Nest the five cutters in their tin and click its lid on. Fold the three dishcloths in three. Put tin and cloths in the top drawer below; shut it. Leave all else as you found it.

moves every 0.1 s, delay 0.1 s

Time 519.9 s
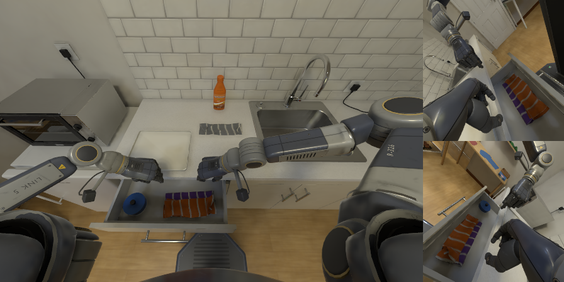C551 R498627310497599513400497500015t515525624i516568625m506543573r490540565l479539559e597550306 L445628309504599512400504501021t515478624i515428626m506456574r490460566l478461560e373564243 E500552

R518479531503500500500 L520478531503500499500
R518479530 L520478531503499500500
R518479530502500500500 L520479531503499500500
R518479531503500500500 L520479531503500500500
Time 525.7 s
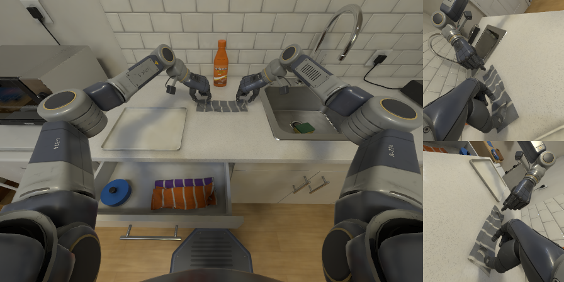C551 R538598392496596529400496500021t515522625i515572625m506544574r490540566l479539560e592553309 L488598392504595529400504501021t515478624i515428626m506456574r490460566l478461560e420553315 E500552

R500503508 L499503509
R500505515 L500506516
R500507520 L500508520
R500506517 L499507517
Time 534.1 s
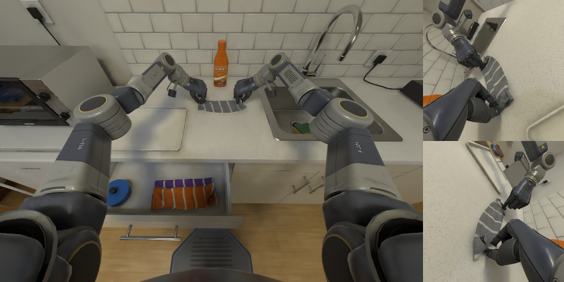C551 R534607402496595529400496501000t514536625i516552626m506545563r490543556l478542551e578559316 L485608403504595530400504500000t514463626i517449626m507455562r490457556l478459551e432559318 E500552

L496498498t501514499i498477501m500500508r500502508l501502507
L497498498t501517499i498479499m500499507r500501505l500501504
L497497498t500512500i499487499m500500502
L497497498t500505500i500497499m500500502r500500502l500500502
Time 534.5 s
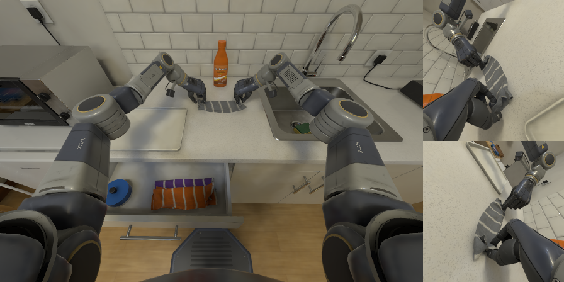C551 R534607402496596529400496501000t514536625i516552626m506545563r490543556l478542551e578559316 L484607403504595530400504500016t515474624i515431626m507456571r490459563l479460557e432559318 E500552

L497497498m500500502l500500502
L498497498
L498497498m500500502r500500502l500500501
hold
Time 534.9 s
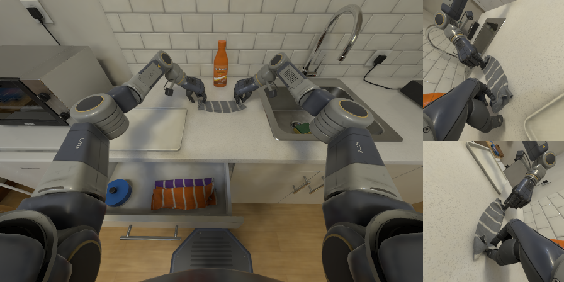C551 R534607402496595529400496501000t514536625i516552626m506545563r490543556l478542551e578559316 L483606403504595530400504500023t515479624i515427625m507456573r490459564l478460558e431558318 E500552

hold
hold
L503494497l501501501
L506489497
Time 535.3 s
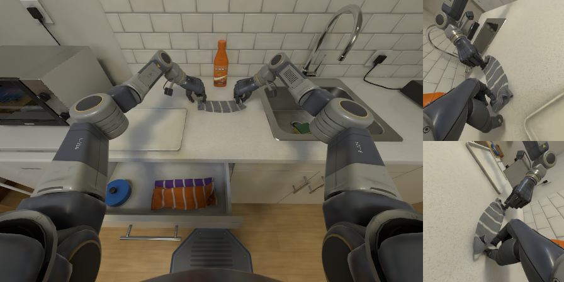C551 R534607402496595529400496501000t514536625i516552626m506545563r490543556l478542551e578559316 L482606403504595529400504500023t515479624i515427625m507456574r490459566l478460559e431558318 E500552

L508487497
L508489497
L505493497
hold
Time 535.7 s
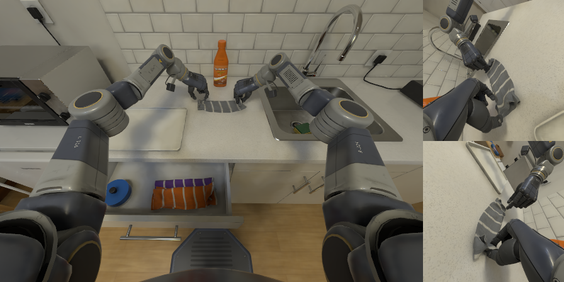C551 R534607402496595529400496501000t514536625i516552626m506545563r490543556l478542551e578559316 L486601403504595530400504500023t515479624i515427625m507456574r490459566l479461560e432555318 E500552

hold
hold
L502500498t500503500i500497500
L507501498
L512502498500500501500
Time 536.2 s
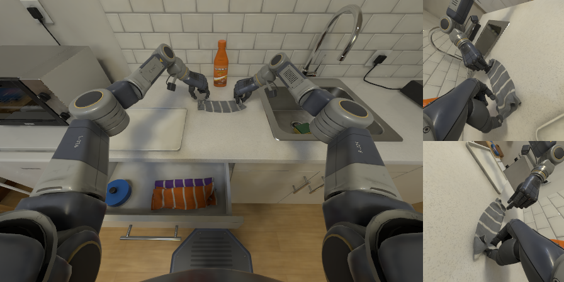C551 R534607402496595529400496501000t514536625i516552626m506545563r490543556l478542551e578559316 L487601403504595530400504500025t515480624i515426625m507456574r490459566l479461560e433555319 E500552

L514503498
L512502498500500501500
L508501498
L504500498
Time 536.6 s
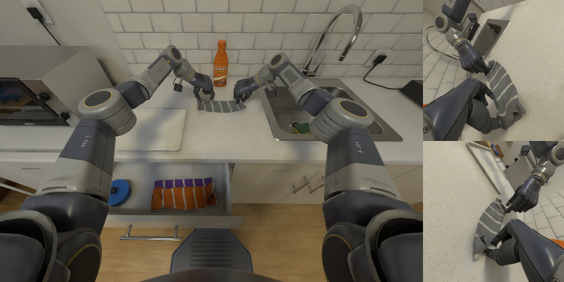C551 R534607402496595529400496501000t514536625i516552626m506545563r490543556l478542551e578559316 L492602403503596529400503501027t514482624i515425625m507456574r490459566l479461560e437555319 E500552

hold
hold
hold
L500505497
L500511497
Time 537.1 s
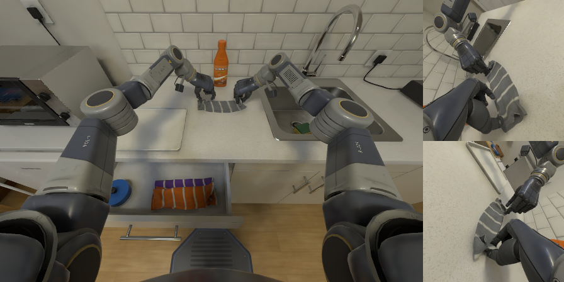C551 R534607402496595529400496501000t514536625i516552626m506545563r490543556l478542551e578559316 L493602403503596529400503500027t514482624i515425625m507456574r490459566l479461560e438555319 E500552

L499513497
L499511497
L499508498
L500506498
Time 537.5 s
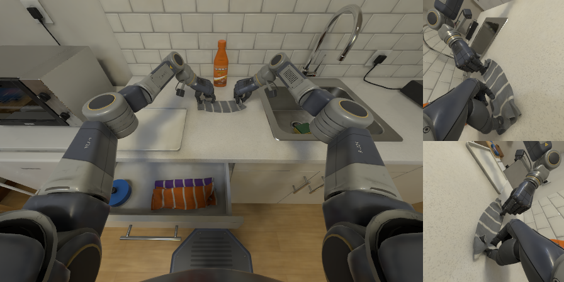C551 R534607402496595529400496501000t514536625i516552626m506545563r490543556l478542551e578559316 L493607402503596529400503500027t514482624i515425625m507456574r490459566l479461560e437558319 E500552

hold
Lt501500500
L499503498500500500500t502500500
hold
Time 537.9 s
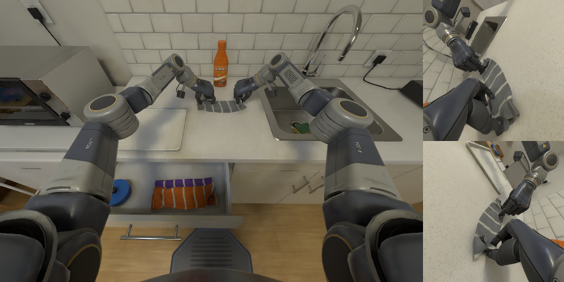C551 R534607403496595530400496501000t514536625i516552626m506545563r490543556l478542551e578559316 L493609403502595530400502500027t514482624i515425625m507456574r490459566l479461560e437559320 E500552

hold
L501502498t502496500i500503500
L502502498i500504500
L503503498i500504500
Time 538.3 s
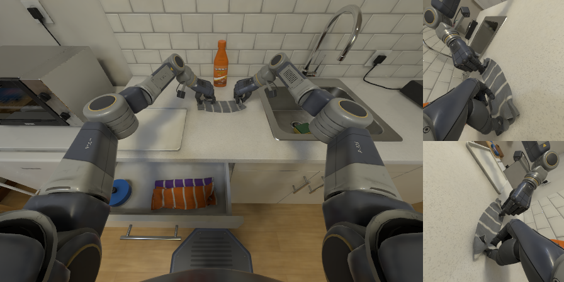C551 R534607403496595529400496501000t514536625i516552626m506545563r490543556l478542551e578559316 L493609403502595530400502500026t514481624i515426625m507456574r490459566l479461560e437559320 E500552

L504503498t501496500i500504500
L504502498t501496500i500504500
L503502498t502496500i500504500
L503502498t502496500i500504500
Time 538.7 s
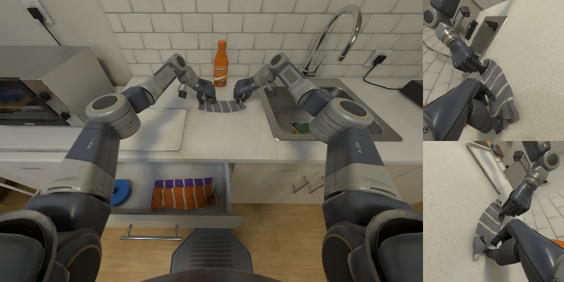C551 R534607403496595529400496501000t514536625i516552626m506545563r490543556l478542551e578559316 L494609403502595530400502500020t513479624i515431625m507456574r490459566l479461560e439559320 E500552

L503502497t502496500i500504500
L504502497t502496500i500504500
L504503498t501496500i500503500
L504503498t501496500i500503500
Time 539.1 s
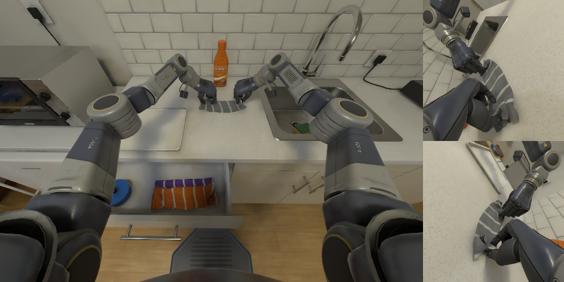C551 R534607403496595529400496501000t514536625i516552626m506545563r490543556l478542551e578559316 L496609403502595530400502500015t513476624i515436625m507456574r490459566l479461560e439559320 E500552

L503502498t501496500i500503500
Lt502495500
Lt502495500i500503500
Lt502495500i500503501
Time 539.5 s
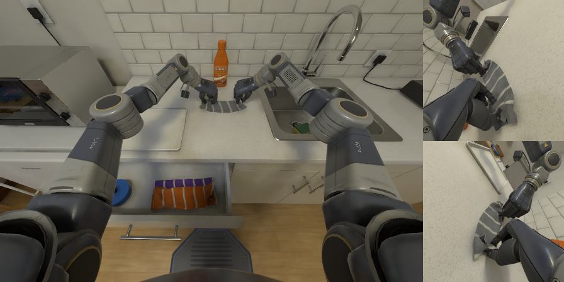C551 R534607403496595530400496501000t514536625i516552626m506545563r490543556l478542551e578559316 L497609403502595530400502500010t513473624i516439625m507456574r490459566l479461560e441559320 E500552

Lt502494500
L500503497t502494500i501505500
Lt501494500i501507500
Lt501494500i501507500
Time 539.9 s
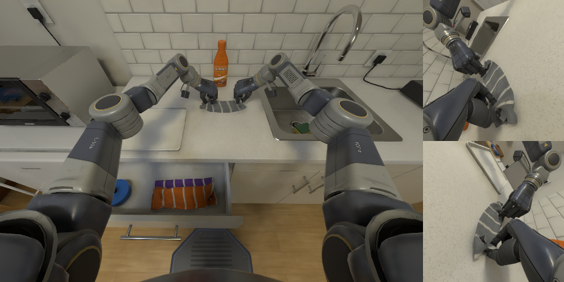C551 R534607403496595530400496501000t514536625i516552626m506545563r490543556l478542551e578559316 L497608403503595530400503500004t514468625i516442626m507456574r490459566l479461560e440559320 E500552

Lt501493499i501508498
Lt501493500i501509498
Lt501493499i500503499
Lt501497499i500503499
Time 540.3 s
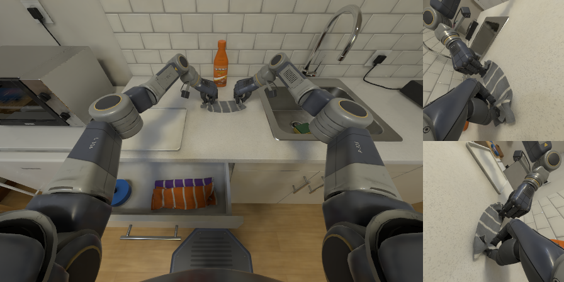C551 R534607403496595530400496501000t514536625i516552626m506545563r490543556l478542551e578559316 L497608403503595530400503500000t514464625i516446626m507456574r490459566l479461560e440559320 E500552

Lt502488496i502513496m500501498r500500499l500500499
Lt503480493i504522492m500500497r500500497l500500497
Lt504475490i505527488m500500497l501500497
L499503498m500500497r500500497
Lm500500497r500500497l501499497
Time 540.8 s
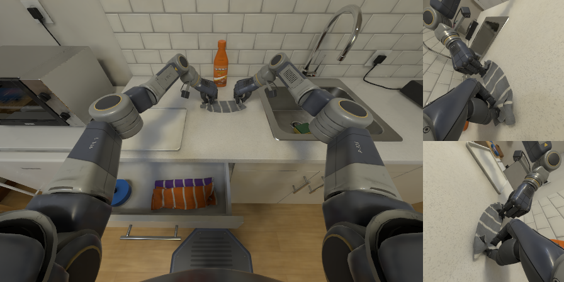C551 R534607403496595529400496501000t514536625i516552626m506545563r490543556l478542551e578559316 L497608403503595530400503500000t514463625i516448626m507456572r491459564l479461557e440559320 E500552

Lm500500497
Lm500500497r499500497l500500498
R500499498 Lm500500497r499500497l500500498
R500497498 L499500497m500500497l500500498
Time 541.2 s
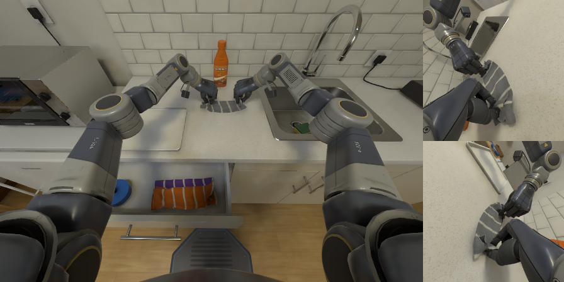C551 R534607402496595529400496501000t514536625i516552626m506545563r490543556l478542551e578559316 L497608403503595530400503500000t514463625i517448626m507456568r490460560l479461554e441559320 E500552

R500493498500500499500e498493500 L499496497m500500497r500499497l500499498
R499489497 L499490497m500500497
R499485495500500499500 L499484496500500499500m500499498l500499499
R500484494 L499482495499500499500r500499499l500499499
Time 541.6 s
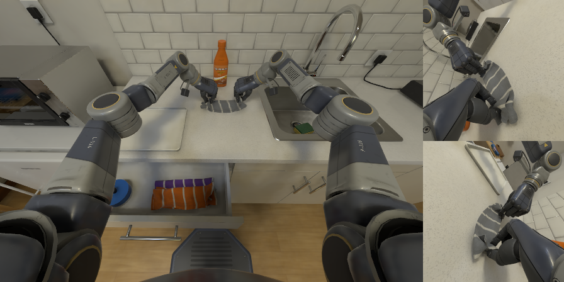C551 R534604402497596529400497501000t514536625i516552626m506545563r490543556l478542551e579557315 L497606402503596529400503500000t514463625i517448626m507456564r490459557l479460552e440558319 E500552

R500484494499500500500 L500482494m500499499
R500485494498500500500 L500483494499500500500r500499499l500499499
R499486494498500500500 L499483494498500500500r500499499
R499486494498500500500 L499483494498500500500
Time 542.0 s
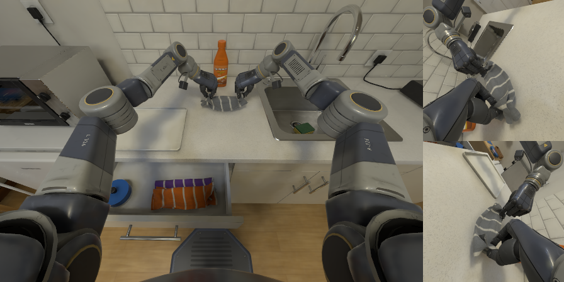C551 R534598400498596527400497501000t514536625i516552626m506545563r490543556l478542551e580554315 L497598400503596528400503500000t514463625i517448626m507455563r490458556l478458551e438554319 E500552

R500486495498500500500 L499484494498500500500
R500489496 L499488494
R499493496 L500492496499500500500
R499496497 L499496497
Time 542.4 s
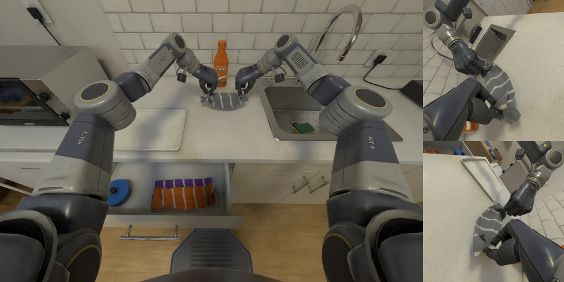C551 R534593399497597525400497501000t514536625i516552626m506545563r490543556l478542551e580551315 L497592399503597525400503500000t514463625i517448626m507455563r490458556l478458551e439550319 E500552

hold
hold
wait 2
R500498498 L500498498
R500493498e495492502 L500493498e504494500
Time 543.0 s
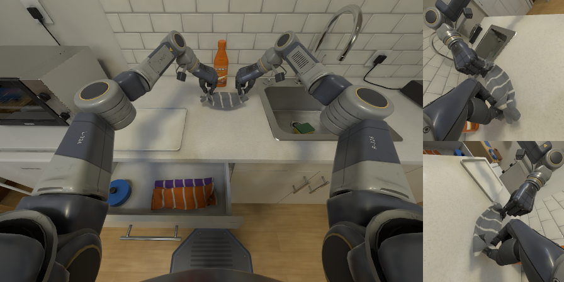C551 R534592398497597525400497501000t514536625i516552626m506545563r490543556l478542551e580551315 L497592399503597525400503500000t514463625i517448626m507455563r490458556l478458551e439550319 E500552

R500487498e495485502 L500487498e503487500
R500481498e495482502 L499481497e503483501
R499477498e495481502 L499477497e505481501
R499475498e494479502 L499475498e506479501
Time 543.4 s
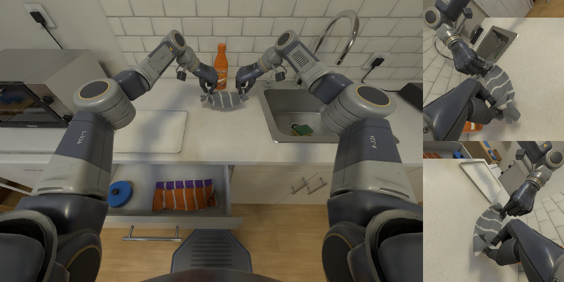C551 R534591398497597525400497501000t514536625i516552626m506545563r490543556l478542551e580549315 L497591399503597525400503500000t514463625i517448626m507455563r490458556l478458551e439549319 E500552

R500479498e495481502 L499479498e505481501
R500481498e495483502 L499481498e504483501
R500481498e496482502 L499481498e504482501
R500480497e496481502 L500480498e504481501
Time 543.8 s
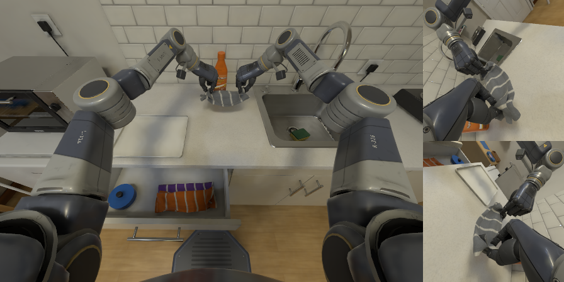C551 R534590398497597525400497501000t514536625i516552626m506545563r490543556l478542551e580549315 L497590399503597525400503500000t514463625i517448626m507455563r490458556l478458551e439549319 E500552

R500479497e496481502 L500479497e504481501
R499480498e495482502 L499480497e504482500
R499482498e494484502 L499482498e504484501
R499483498e495484502 L499483498e504484501
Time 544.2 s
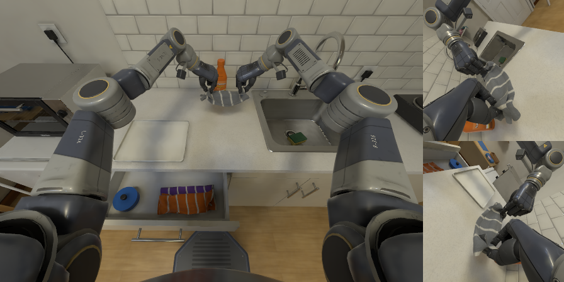C551 R534590398497597525400497501000t514536625i516552626m506545563r490543556l478542551e580549315 L497590399503597525400503500000t514463625i517448626m507455563r490458556l478458551e439549319 E500552

R500484498e495484502 L499484498e504485501
R500482498e495484502 L499482498e504484501
R500481498e495483502 L500482497e504483501
R500482497e495483502 L500482497e504483501
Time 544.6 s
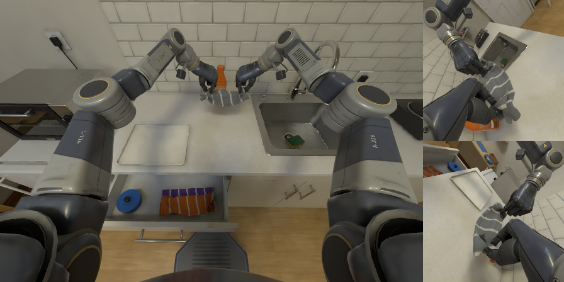C551 R534590398497597525400497501000t514536625i516552626m506545563r490543556l478542551e580549314 L497590399503597525400503500000t514463625i517448626m507455563r490458556l478458551e439549319 E500552

R500483497e495485502 L499483498e504485501
R499483498e495485502 L499483498e504485501
R499484498e495483502 L499484497e503484501
R499488498e496486502 L499487497e503486501
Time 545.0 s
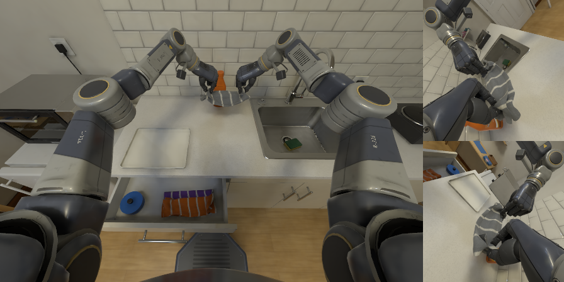C551 R534590398497597525400497501000t514536625i516552626m506545563r490543556l478542551e580549315 L497590399503597525400503500000t514463625i517448626m507455563r490458556l478458551e439549319 E500552

R500493498e496493502 L499493498e504492501
hold
hold
hold
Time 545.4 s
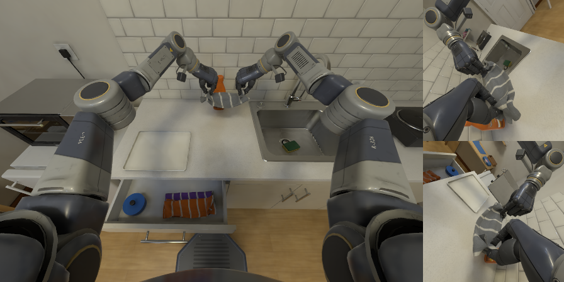C551 R534592398497597525400497501000t514536625i516552626m506545563r490543556l478542551e580550315 L497592399503597525400503500000t514463625i517448626m507455563r490458556l478458551e439550319 E500552

hold
R499498496 L499498496
R497500492 L497500492
R496502487499500500500 L495502487
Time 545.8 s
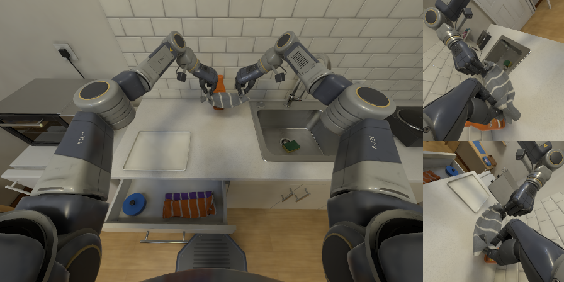C551 R534592398497597525400497501000t514536625i516552626m506545563r490543556l478542551e581550314 L497592398503597525400503500000t514463625i517448626m507455563r490458556l478458551e438550319 E500552

R493504479498500500500 L492504479499500500500
R490505473498500500500 L490506473498500500500
R489506470 L489507470
R489507470498500500500e516501491 L489507469499500500500
